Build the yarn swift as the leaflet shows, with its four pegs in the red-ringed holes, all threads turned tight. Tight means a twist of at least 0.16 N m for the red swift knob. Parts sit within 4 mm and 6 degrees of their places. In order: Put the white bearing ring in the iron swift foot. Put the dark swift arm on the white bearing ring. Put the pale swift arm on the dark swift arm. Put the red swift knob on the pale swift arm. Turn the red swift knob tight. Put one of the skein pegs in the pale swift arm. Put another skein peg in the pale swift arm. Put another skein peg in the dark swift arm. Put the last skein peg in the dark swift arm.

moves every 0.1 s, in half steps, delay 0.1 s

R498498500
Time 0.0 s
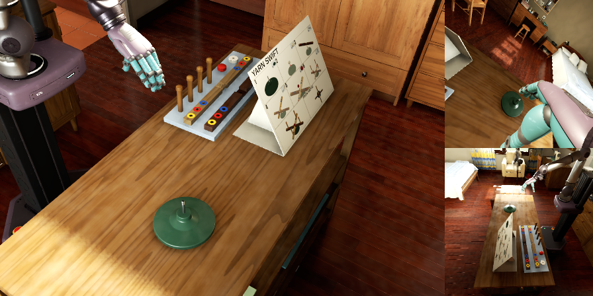C544 R451659481500600500582500443096t515488623i521606624m504606625r487607622l472604602e353574532

hold
Ri501500500r500489501l500498501
Ri502500500m501500500r500458494l502476507
Ri502500500m502500500r502437467l506446496
Rm502500500r503450448l507439468
Rr502477457l505462455
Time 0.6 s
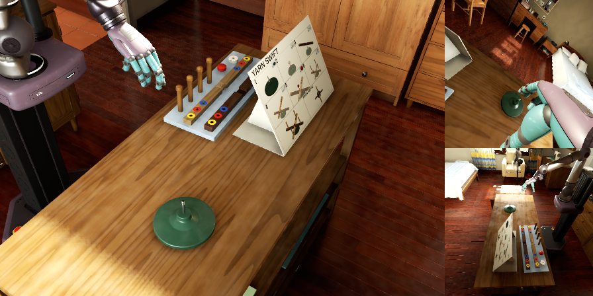C544 R451659481500600500582500443096t515488623i523605624m505606625r488562613l474576609e353574532

Rl501489465
Rl500500486
Rr500500498l500502495
Rr500500498l500501497 B501500505
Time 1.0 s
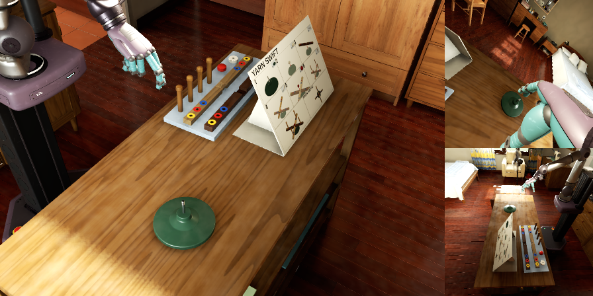C544 R451659481500600500582500443096t515488623i523606624m506606625r490539570l478538563e353574532

Rr500500498 B503500519
R498500500r500500498l501500499 B505500538
Rl501500499 B507499554
B509499563
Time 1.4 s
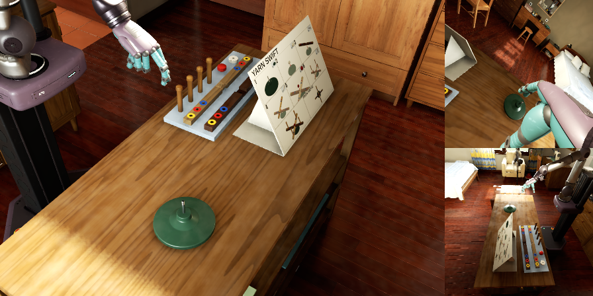C544 R454659486500600500585500448096t515488623i523606624m506606625r490539568l478539560e354574532

Rr500501499 B509499565
B508500562
Rr500501499 B507500552
B505500537
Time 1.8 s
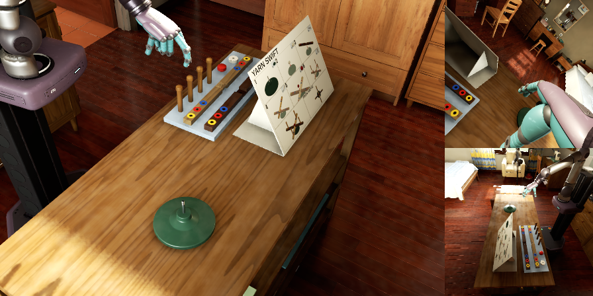C544 R464659504500600500593500462096t515488623i523606624m506606625r490540567l479539560e358574533

B503500518
hold
hold
hold
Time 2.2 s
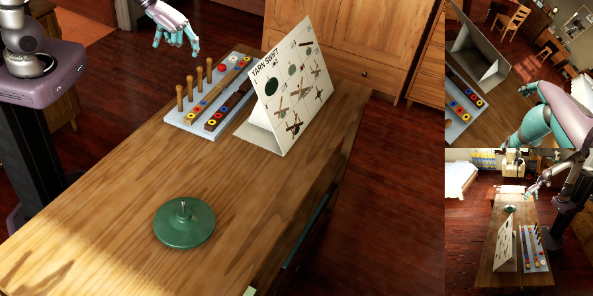C544 R468659515500600500596500471096t515488623i523606624m506606625r490540567l479539560e360574533

hold
hold
R507508518500494500500t500509501i500488501m500491500
R514518542500488500500t500512501i500485501m500488500
R529532573500480500500t500513501i501487500m500488500
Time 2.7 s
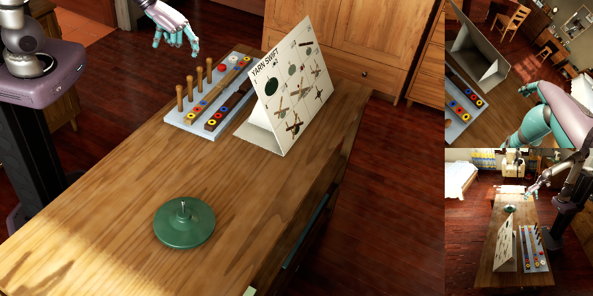C544 R468659515500600500596500471096t515490624i523602625m506604625r490540567l479539560e360574534

R539542595500472500500t500512500i501489500m500488500
R545550613500468500500t500513500i500495500m500488500
R548554619500466500500t500505500i500495500m500490500
R547556623500464498500t500505500i500496500m500495500
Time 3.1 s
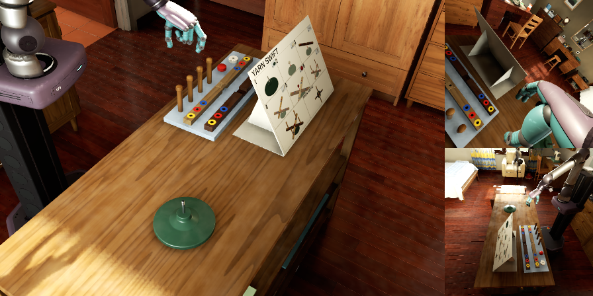C544 R475666530499600499599501486065t515507624i524586625m506587625r490540567l479539560e368575538

R549556624502464498500t500504500i500497500
R547556623502464498500t501516499i499493500m500494499r500500497l500500498
R549554624502464500500t500503500i500498500m500497500r500500499l500499500
R549554624502464498500t500497500i500501500m501500500
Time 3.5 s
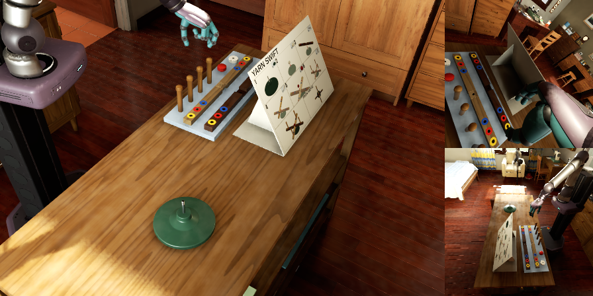C544 R484676551499600499600501507051t515515624i524581625m506581625r490540566l479539559e381578544

R549556624502464498500i500502500m500503500r500500501l500500501
R549556624502464498500i500501500m500502500
R549554624500464498500t500499500
R547554625500464500500
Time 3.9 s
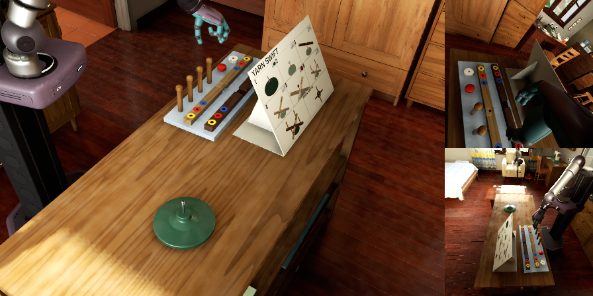C544 R491684570500600500597500526053t515513624i523581625m506581625r490540566l479539560e395584548

R547554623500464498500e581562536
R548556621502466498500
R548556619502466498500
R547556617502466498500
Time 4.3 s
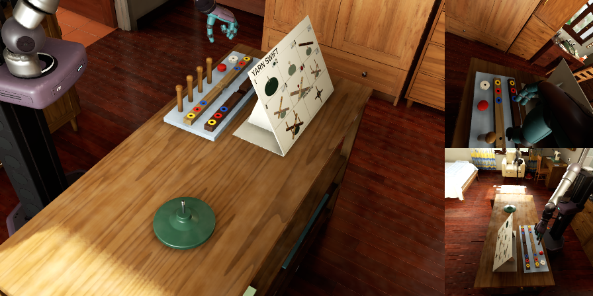C544 R501695594500600499588501548054t515512624i524581625m506582625r490540566l478539560e409594554

R545556613500468500500
R543558604500470498500
R537560595500472498500
R527558570502478498500
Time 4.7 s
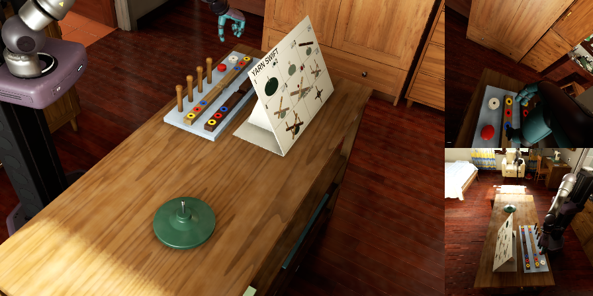C544 R510705614499600499577501564054t515512624i524581625m506582625r490540566l478539560e422609561

R518550546502486498500
R508530522
hold
R498502502
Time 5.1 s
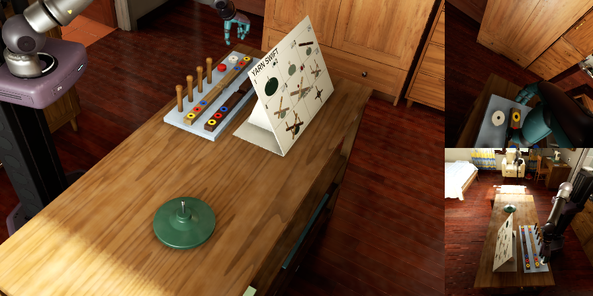C544 R514715624500600500570500572054t515512624i524581625m506582625r490540566l478539560e428621564

R498498500500500500500
hold
hold
R496518499
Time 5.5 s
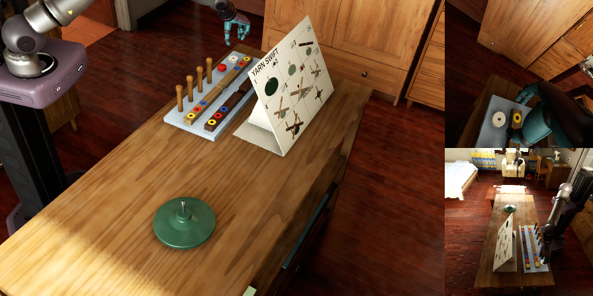C544 R514715625500600500570500572054t515512624i524581625m506582625r490540566l478539560e429622564

R496540501
R493560503
R495568503
R496564501500498498500
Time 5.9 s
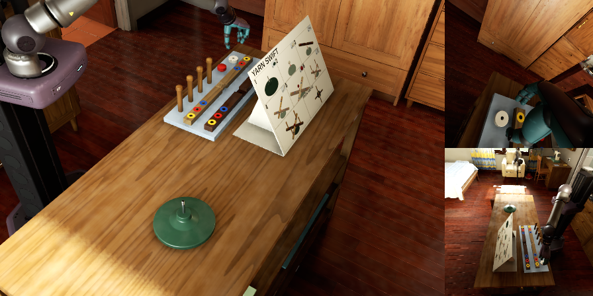C544 R513721625500600500570500572054t515512624i524581625m506582625r490540566l478539560e430625565

R496562499
R496554499
R496546497
R498530498
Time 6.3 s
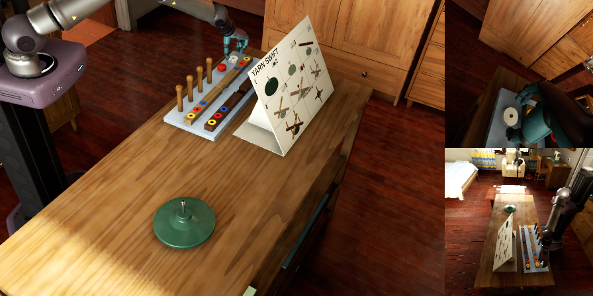C544 R513732626500600500569500572054t515512624i524581625m506582625r490540566l478539560e433632565

R498514498
hold
hold
hold
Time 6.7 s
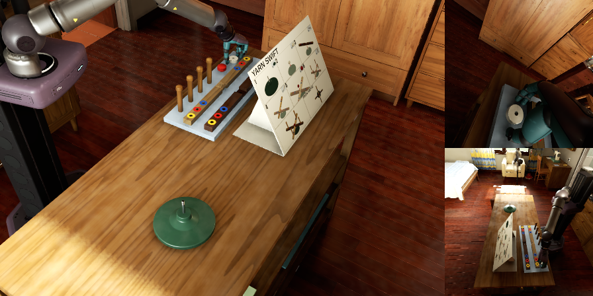C544 R513736626500600500569500572054t515512624i524581625m506582625r490540566l478539560e434634565

hold
hold
R496494499
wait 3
R496498497
hold
Rt500505500i500495500m500495500
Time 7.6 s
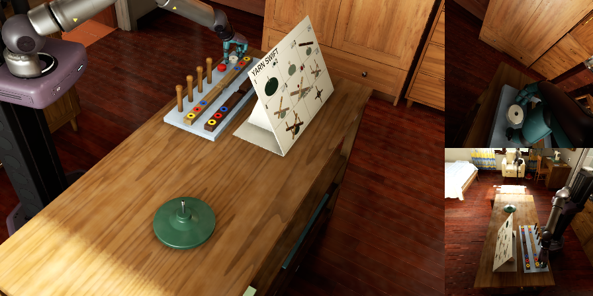C544 R513736626500600500569500572054t515512624i524581625m506582625r490540566l478539560e434634565

hold
Rt500505500i500495500m500495500
Rt500504500i500495500m500495500
Rt500504500i500495500m500495500
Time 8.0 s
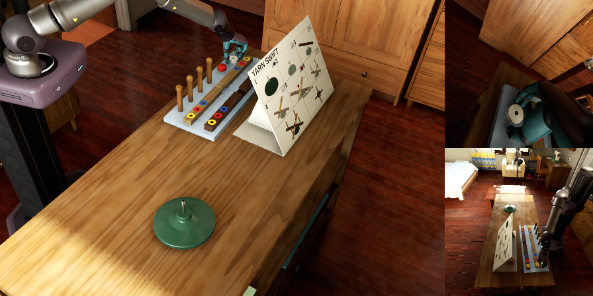C544 R513736625500600500569500572045t515517624i524576625m506577625r490540566l478539560e434634565

Rt500504500i500495500m500495500
Rt500504500i500495500m500495500
Rt500504500i500495500m500495500
Rt500499500i500497500m500498500
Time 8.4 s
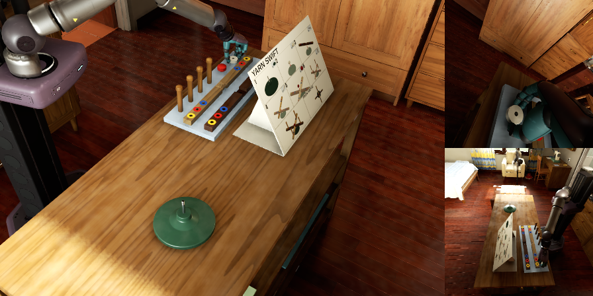C544 R513736625500600500569500572035t515521625i524570626m506571625r490540566l478539560e434634565

Rt500508498i500497499m500498499r500500499l500500499
Rt501517496i499494498m500494498r500500497l501500497
Rt502524494i499491497m500491497
R498494500t502521495r500500497l501501497
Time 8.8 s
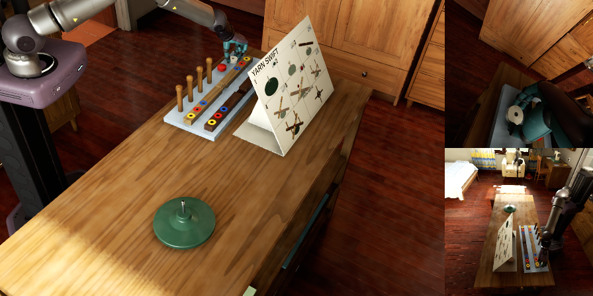C544 R513736625500600500569500572032t515522624i524569625m506569625r490540565l479539558e434634565

R498472500i499488497m500489496r500500497l501500498
R498446500l500500498
R496414497r500500497l500500498
R495392493
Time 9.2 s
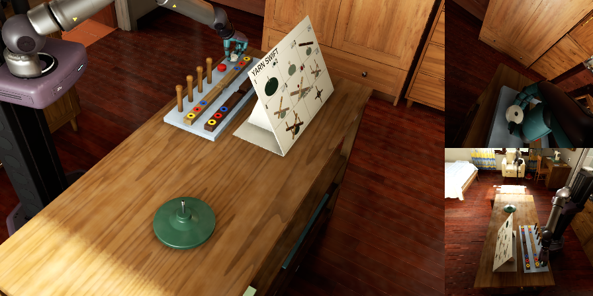C544 R513734626500600500569500572031t515523624i524569625m507569625r490540561l479540555e433631565

R496376487t502521495r500501497l500501498
R496370481
R494370470e462428486
R491370462t502521494r500501498l500501498e459428480
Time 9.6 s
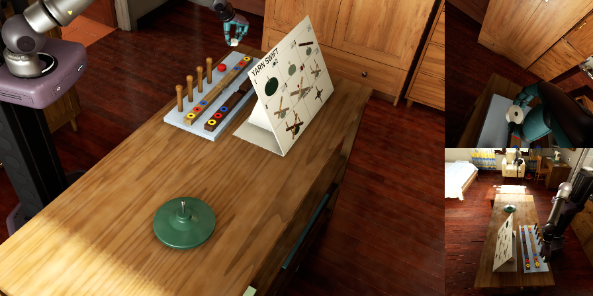C544 R513716624501600500569500572031t515523624i525568625m507569625r490540558l478540553e428619562

R486376446e459428468
R485382430
R481398407r499502499
R479416390
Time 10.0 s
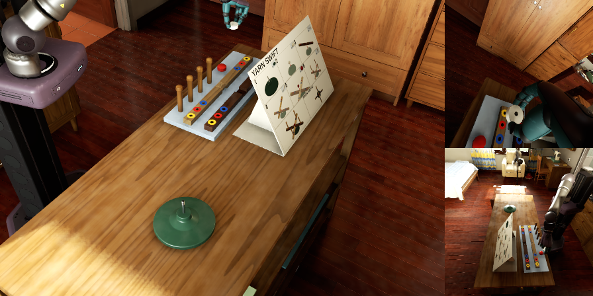C544 R511692616501600500569499572031t515523624i525568625m507569625r490541556l478541551e421606557

R474442371
R472464360
R472482352
R472490350
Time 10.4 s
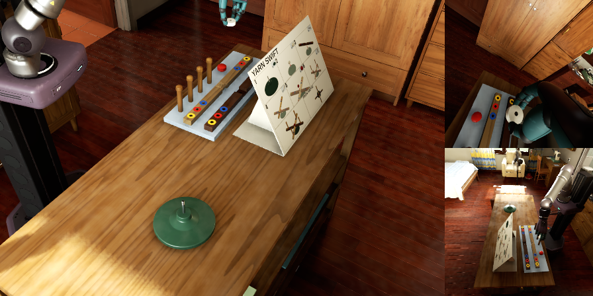C544 R508680595501600500569499572031t515523624i525568625m507569625r490543556l478541551e414595543

R470496350
R470498350t503521494
R470498350500502502500e469482437
R471498348500504502500e468484443
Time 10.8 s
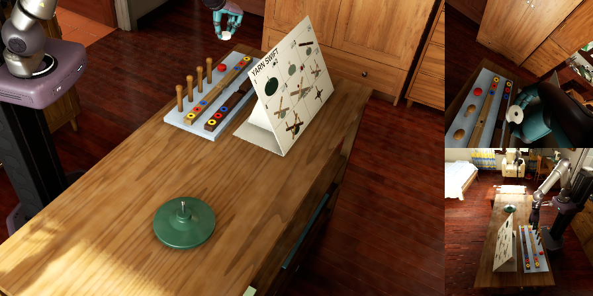C544 R503679570501600500569499572031t515523624i525568625m507569625r490543556l478541551e408590529

R471498348500508500500
R471498348500510500500
R471498348500514500500
R472498350500516500500
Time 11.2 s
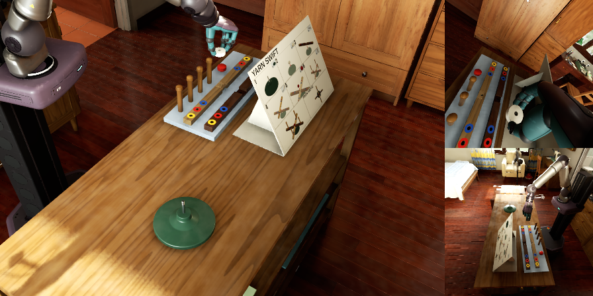C544 R499679544500600500572499570031t516523624i525569625m507569625r490543556l478541551e402587519

R470500350500520500500
R471500348498524500500
R471498348498528502500
R470498350500530502500
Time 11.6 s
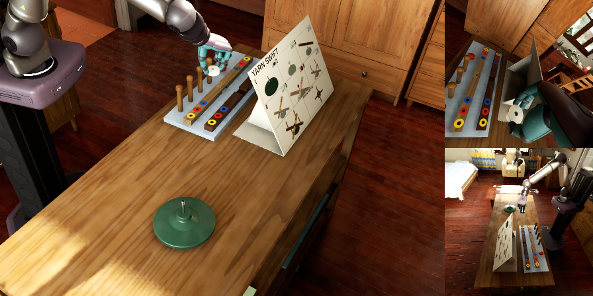C544 R494679518501600500579499561031t516523624i525569625m507569625r490543556l478541551e397586511

R472498350500532500500
R473500348500532500500e492506470
R471498348500532500500
R470498350498532500500
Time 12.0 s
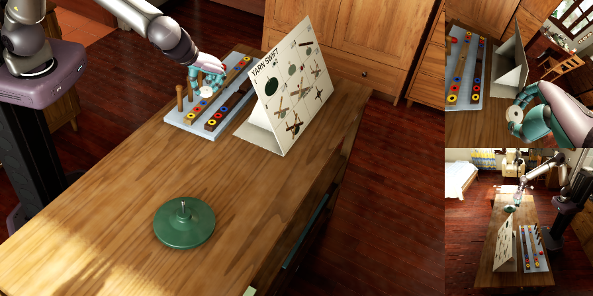C544 R490679492500600500589500546031t516523624i525569625m507569625r490543556l478541551e394586505

R470500350500532500500
R472502350498534500500
R471508354500532500500
R473518358498532500500
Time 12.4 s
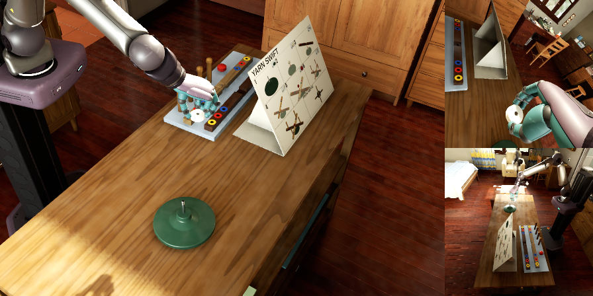C544 R485679466500600500596500528031t516523624i525569625m507569625r490543556l478541551e394589499

R473532366500530500500
R475548375500528500500
R479566390500524500500
R481582407498520500500
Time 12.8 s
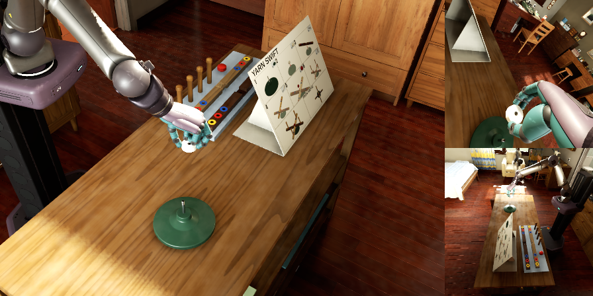C544 R481683445500600500599500512031t516523624i525569625m507569625r490543556l478541551e396595490

R485596430498516500500e522554449
R489602453498510500500e521554453
R493594474e518548461
R496574489e512538470
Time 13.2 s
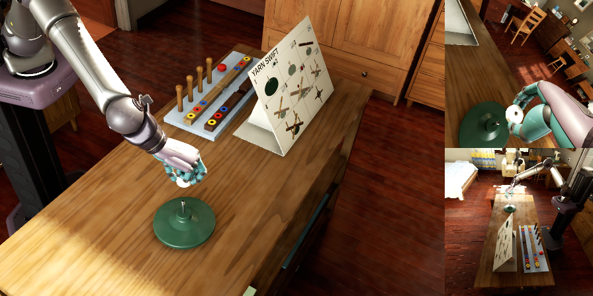C544 R478700428500600500600500499031t516523624i525569625m507569625r490543556l478541551e399604481

R498544498498502500500
hold
hold
hold
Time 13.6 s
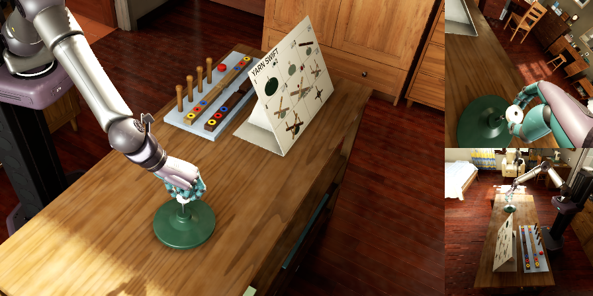C544 R478710426500600500600500498031t516523624i525569625m507569625r490543556l478541551e401608477

R498498502
hold
hold
hold
R499500504
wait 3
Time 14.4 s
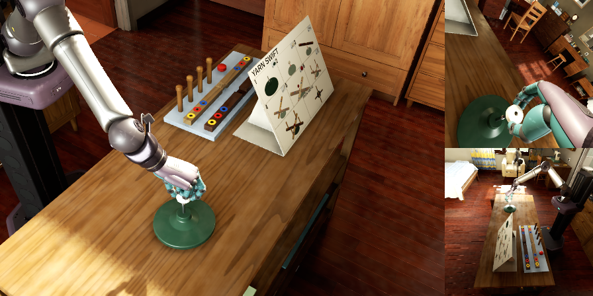C544 R478710427500600499600500498031t516523624i525569625m507569625r490543556l478541551e401608477

R498498502
hold
R497502504
R494512509
R491522513
R491528513
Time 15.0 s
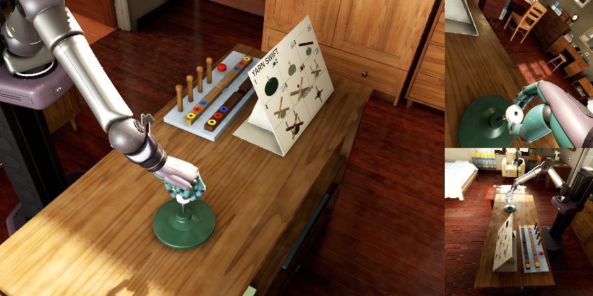C544 R478711427500600499600500498031t516523624i525569625m507569625r490543556l478541551e400608477

R494522509
hold
hold
hold
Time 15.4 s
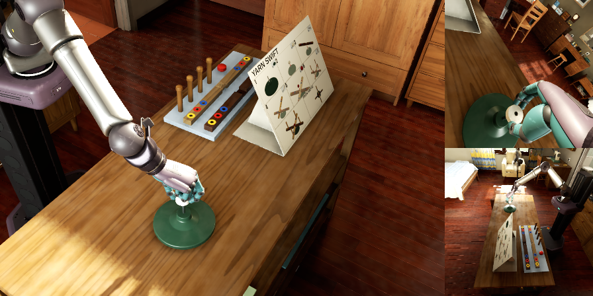C544 R477715429500600499600500498031t516523624i525569625m507569625r490543556l478541551e400609476

hold
R498500502
R500504500
R500512500
R500520500
R498524502
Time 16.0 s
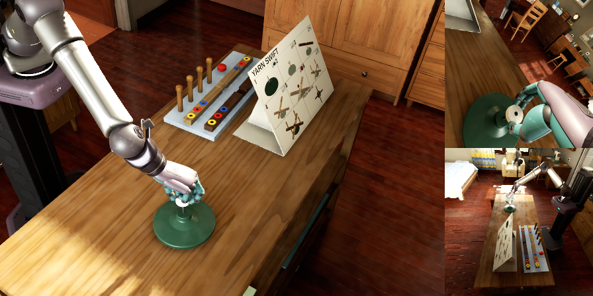C544 R477716428500600499600500498031t516523624i525569625m507569625r490543556l478541551e400610475

R498528502
R498532502
R498538502
R498540502
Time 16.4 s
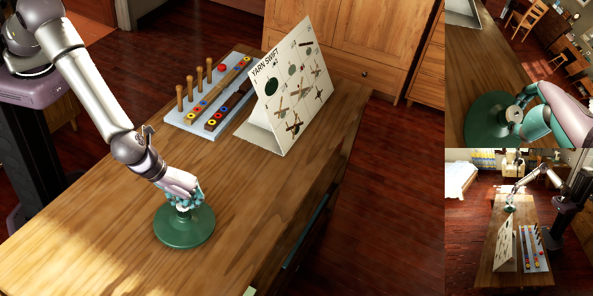C544 R477722429500600499600500498031t516523624i525569625m507569625r490543556l478541551e401613473

R498538502
R500524502500500498500
R500512502
hold
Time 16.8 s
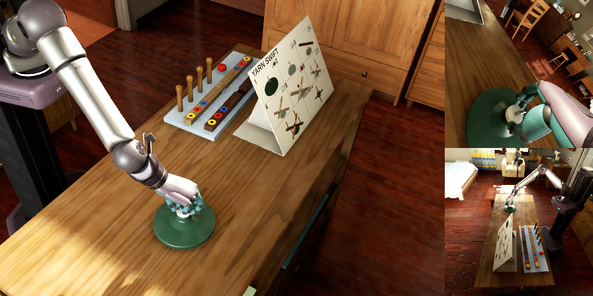C544 R477727429500600500600500498031t516523624i525569625m507569625r490543556l478541551e401617471

hold
Rt502519495i498490497m499492497
Rt502516497i498495500m499493498r500500501
Rt500500502i499507502m500504501r500494511l502497503
Rt499483503i501527502m499519502r500500541l503493525
